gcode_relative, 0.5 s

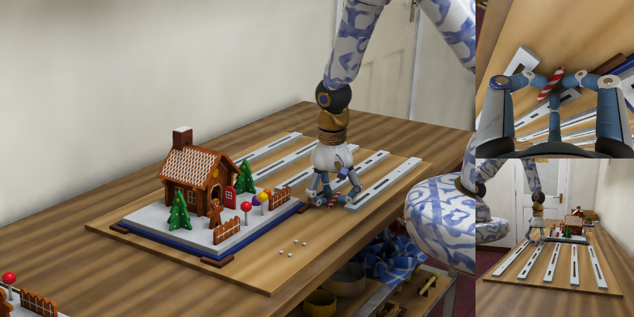R 379 -122 797, -2 -12 -99, 98 -19 0, 26, tips 0 -21 132, 19 11 133, -18 10 130. Camera 314 1274 1397, 18 -92 -34, -98 -20 1

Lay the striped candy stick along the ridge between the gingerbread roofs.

G91 G1 X0.5 Y-0.4 Z3.8 A0.2 B-0.1 C-0.1 S28.0
M100 (middle) -1.0 0.9 2.5
